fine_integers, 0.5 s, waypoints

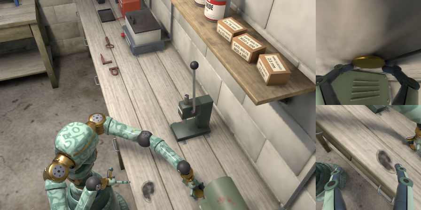R 316 -34 100, 29 70 -65, 93 -6 36, 83, tips 0 -50 96, 0 49 97. L 675 113 2, 62 -15 -77, 23 97 0, 41, tips 0 25 85, 0 -26 84. Camera 786 -581 1321, -31 63 -71, 90 44 0
31634,-3404,9955,-17697,-19412,-11332,8320,0,-4950,9645,0,4899,9687,67481,11265,239,2815,24315,-1000,4061,0,2550,8454,0,-2602,8444

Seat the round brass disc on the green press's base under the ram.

31587,-3384,10401,-17700,-19428,-11331,8320,0,-4950,9645,0,4898,9687,65584,11407,6116,2814,24293,-1004,2561,0,1557,8122,0,-890,7821
